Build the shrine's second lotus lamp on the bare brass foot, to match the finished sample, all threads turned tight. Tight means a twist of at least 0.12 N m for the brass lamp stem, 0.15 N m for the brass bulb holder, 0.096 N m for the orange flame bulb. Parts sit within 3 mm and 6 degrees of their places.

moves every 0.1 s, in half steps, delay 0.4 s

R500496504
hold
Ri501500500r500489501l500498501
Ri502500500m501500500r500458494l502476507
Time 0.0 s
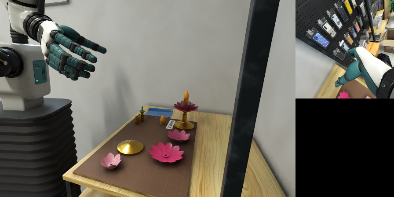C515 R472500343591540514506521402096t515488623i521606624m504606625r487607622l472604602e356452344

Rm502500500r502436467l506446496
Rm502500500r503448447l507438468
Ri501500500r502475456l504461454
Rl502488462
hold
Rr500501495l501500494
R500492502r500500498l500500498
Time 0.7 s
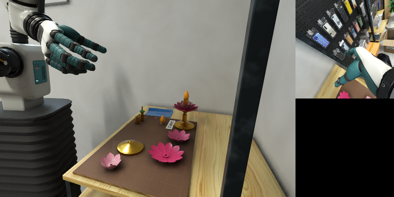C515 R472500343591540514506521402096t515488623i523606624m506606625r490540581l478542588e356452344

R498476502r500500498e496488494
R498456504r500500498e496464498
R498440504r500500498e496446502
R498442506r500501499e500448502
R500450504r500501499e500452498
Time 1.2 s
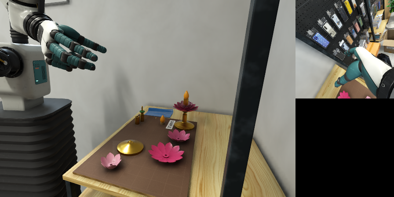C515 R472499343591540514506521402096t515488623i524605624m506606625r490539568l479539560e356451344

R502462502e506456496
R504480502e508470494
hold
hold
hold
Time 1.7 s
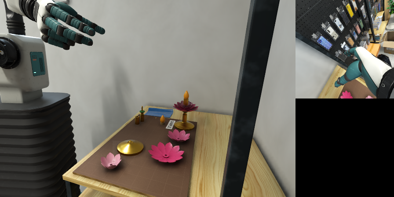C515 R472487343591540514506521402096t515488623i524605624m506606625r490540566l478539560e356437346

hold
hold
hold
R500500504504502500500
R500506504514506498500
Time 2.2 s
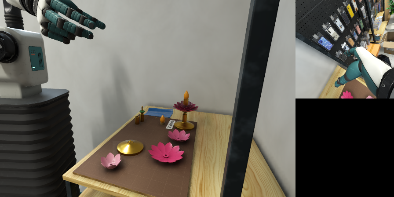C515 R472486343591540514506521402096t515488623i524605624m506606625r490540566l478539560e357435347

R500514504526510497500
R500522506538516495500
R500528508548522495500
R498534510560530493500
R498538512570536493500
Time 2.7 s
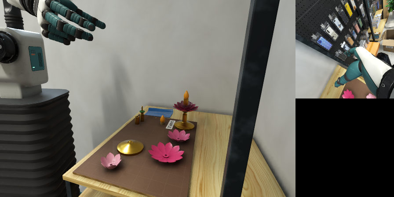C515 R472487343592538514503529404096t515488623i524605624m506606625r490540566l478539560e357435346

R496542514580542492500
R496544516586548492500
R496546518592554494500
R496544520594560496500
R496542522596564498500
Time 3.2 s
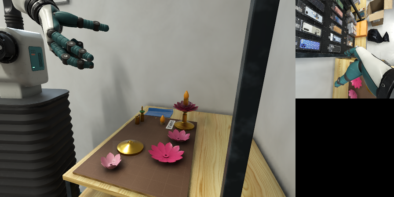C515 R472496345596527506484573433096t515488623i524605624m506606625r490540566l478539560e360438343

R497538524596568502500
R499536524596570504500
R501530524594572506500
R501526524590572510500
R503518524588570512500
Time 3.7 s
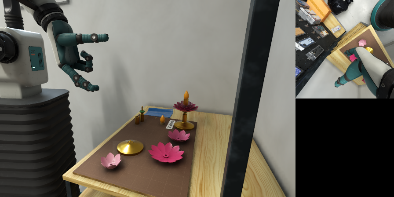C515 R471507348592531477472594518096t515488623i524605624m506606625r490540566l478539560e364445338

R504512522582566514500
R506508518576560514500
R506504514568554515500
R506500512558548513500
R506496510548540511500
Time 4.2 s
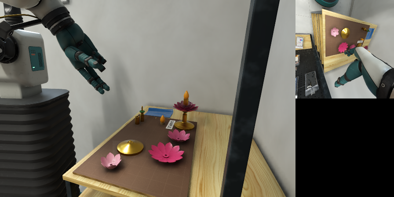C515 R471515353565567464504545589096t515488623i524605624m506606625r490540566l478539560e367452334

R506496508540532509500
R504496506530524507500
R502496504518516506500
R500496502508508502500
R500496502
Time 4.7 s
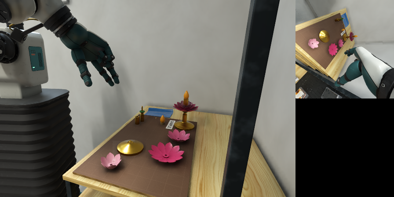C515 R472517355546586479535505594096t515488623i524605624m506606625r490540566l478539560e368457332

hold
hold
hold
hold
hold
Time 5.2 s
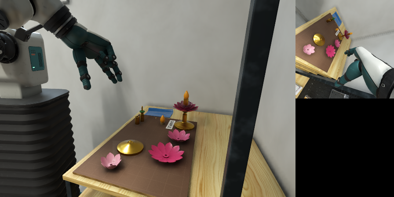C515 R472517356543588481540500592096t515488623i524605624m506606625r490540566l478539560e368458331

R498494504
R498494506
hold
R498496504
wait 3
R500494504
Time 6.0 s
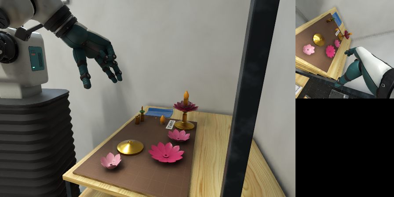C515 R472516356543588481539500592096t515488623i524605624m506606625r490540566l478539560e368458331

R502490508502498498500
R506484514504498494500
R508478520506496490500
R513470524508496488500
R515464528508496486500
R519458530510498482500
R521454530510498480500
R521450530512498480500
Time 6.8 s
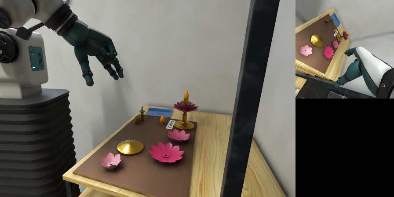C515 R474513359548586486537494593096t515488623i524605624m506606625r490540566l478539560e368457331

R521448528512500478500
R521448524512504478500
R520450518510506478500
R520452514510508480500
R518458510508510484500
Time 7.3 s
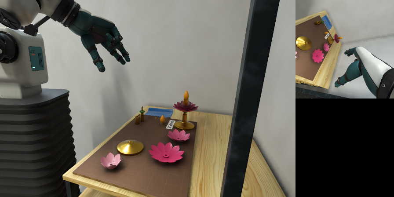C515 R479503365560580493534482592096t515488623i524605624m506606625r490540566l478539560e367455332

R516464506506512486500
R514472502504514490500
R508484498502516494500
R504496494500516498500e492494502
R498506494498516502500
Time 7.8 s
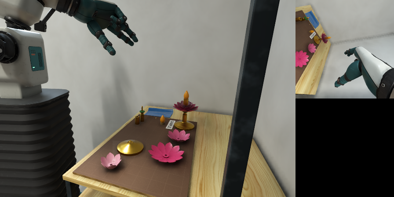C515 R484492368571570495536470588096t515488623i524605624m506606625r490540566l478539560e366453333

R492518494496514508500
R486526496494512512500
R480534498494510516500
R472540503492508518500
R468544507492506520500
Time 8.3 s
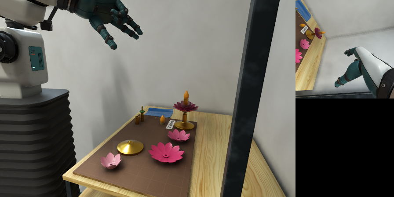C515 R485490366572568486546468583096t515488623i524605624m506606625r490540566l478539560e364451334

R464548509492504522500
R460548511493502524500
R458544513492498522500
R458540517494496522500
R458538517494496520500
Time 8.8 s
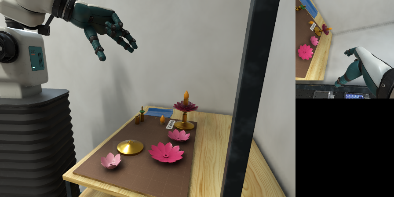C515 R478502365559578477556481580096t515488623i524605624m506606625r490540566l478539560e362448336

R462532517496496518500
R466528515496496516500
R472520513498496514500
R478516510498498510500
R486508508498498506500
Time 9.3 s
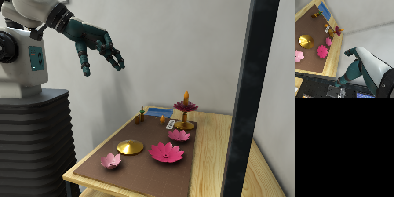C515 R467512367545585475556495583096t515488623i524605624m506606625r490540566l478539560e360446337

hold
hold
hold
hold
hold
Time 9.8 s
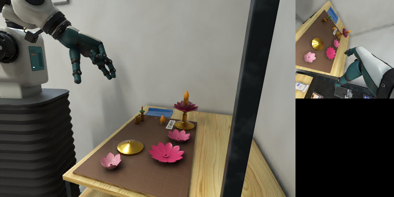C515 R463516369539588474555500584096t515488623i524605624m506606625r490540566l478539560e360445338

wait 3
R502496504
R506494502500502498500
R512488500500502494500
R518484496502504492500
R524476493502504490500
R528472493502506488500
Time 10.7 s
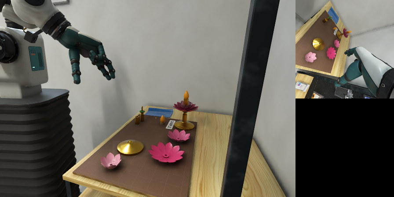C515 R463516369539588474555500584096t515488623i524605624m506606625r490540566l478539560e361444339

R532466495502506486500
R534464495504506484500
R538458495506504482500
R536456497506504480500
R536452497506502478500
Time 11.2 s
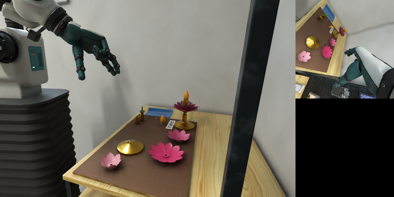C515 R468512367545585474557495582096t515488623i524605624m506606625r490540566l478539560e361445338

R534452501508502480500
R532452503508498480500
R528454507508496482500
R524460509508494482500
R518464514508494486500
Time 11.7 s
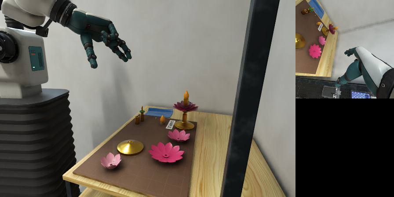C515 R477501366557579476558482579096t515488623i524605624m506606625r490540566l478539560e362447337

R512472516506492488500
R508478518504490492500
R502488518504488496500e506516490
R498496516502488500500e508516492
R496506512502488504500
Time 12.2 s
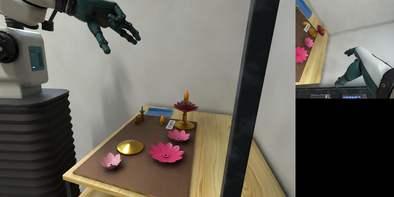C515 R484491367568572483552469579096t515488623i524605624m506606625r490540566l478539560e363449335

R492516508498490508500
R488524506496492510500
R486530500494494514500
R484536494494494516500
R482540488492496518500
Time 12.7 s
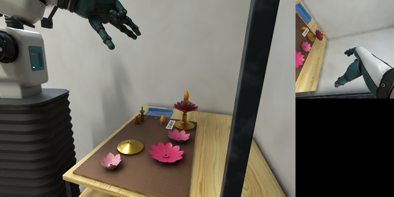C515 R483490370569572491544467583096t515488623i524605624m506606625r490540566l478539560e365452334

R482544484492500518500
R482542480490502518500
R482542478490504520500
R481540474490506518500
R481538474490506518500
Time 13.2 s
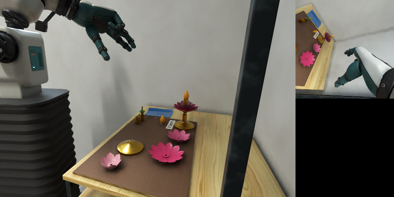C515 R479500369561579490544477587096t515488623i524605624m506606625r490540566l478539560e366454333

R483532474490506516500
R485526476492506514500
R488522478492506510500
R490518482494506508500
R492512488494504506500
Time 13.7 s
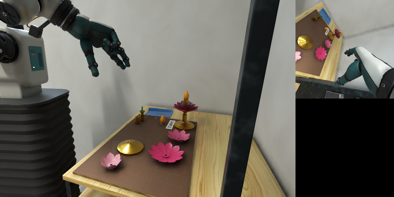C515 R475511362548586482550491586096t515488623i524605624m506606625r490540566l478539560e367456332

R496506494496504504500
hold
hold
hold
hold
